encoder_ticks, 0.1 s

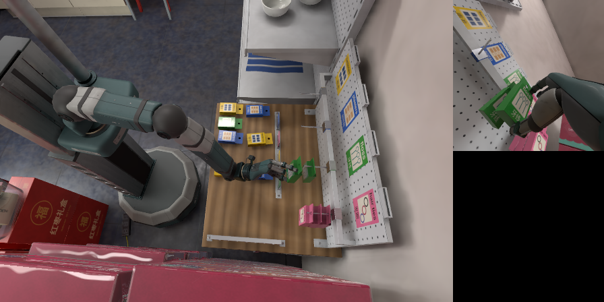R joints 3 80 78 -100 -7, 782 -28 183, 99 -12 -10, 12 9 99, 51, tips 15 1 125, 15 92 126, 6 44 65. Torso joints 650. Base. Camera 679 -317 981, -16 38 -91, 97 22 -7
2083,2963,2940,914,1972,51,15,1,125,15,92,126,6,44,65,650,0,0,2048

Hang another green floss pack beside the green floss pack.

2082,2974,2923,909,1974,37,16,8,125,16,85,126,6,44,65,650,0,0,2048
